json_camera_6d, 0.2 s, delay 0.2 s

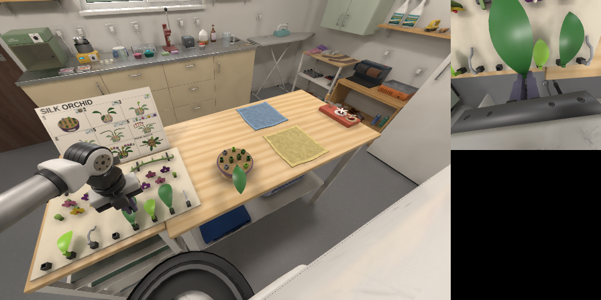R -289 180 512, 0 72 70, 83 -40 40, 7. Base. Camera 607, 0 -70 -72
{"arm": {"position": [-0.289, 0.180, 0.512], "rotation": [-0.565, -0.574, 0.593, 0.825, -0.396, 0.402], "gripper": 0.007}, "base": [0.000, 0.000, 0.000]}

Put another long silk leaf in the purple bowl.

{"arm": {"position": [-0.198, 0.119, 0.560], "rotation": [-0.829, -0.384, 0.408, 0.560, -0.591, 0.581], "gripper": 0.000}, "base": [0.000, 0.000, 0.000]}
